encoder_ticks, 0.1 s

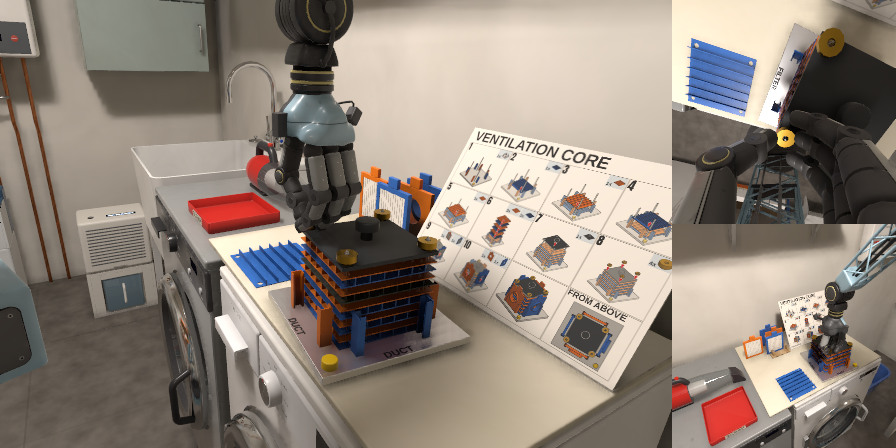R joints -16 17 -29 126 13 39 72, 549 -82 178, 0 0 -100, -8 -100 0, 21, tips 0 -21 175, 30 15 176, 0 24 178, -30 15 176. Torso joints 529. Base. Camera 92 -519 402, 71 60 -36, 65 -76 3
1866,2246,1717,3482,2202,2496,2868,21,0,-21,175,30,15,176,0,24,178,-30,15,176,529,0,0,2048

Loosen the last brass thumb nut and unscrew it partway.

1918,2238,1774,3486,2172,2490,2634,7,0,-11,171,30,15,176,0,15,175,-30,15,176,529,0,0,2048
